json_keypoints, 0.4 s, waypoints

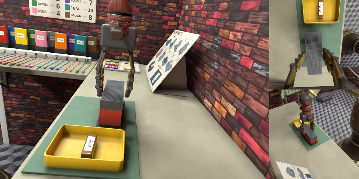R 681 139 90, 0 0 -100, -93 -37 0, 67. Camera 884 -328 286, -27 90 -35, 94 33 12
{"arm": {"points": [681.4, 139.1, 210.5, 721.4, 155.4, 90.3, 640.5, 123.2, 90.6]}}

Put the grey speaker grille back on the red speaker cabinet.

{"arm": {"points": [681.2, 139.3, 212.8, 725.1, 157.2, 92.6, 636.2, 121.8, 92.9]}}
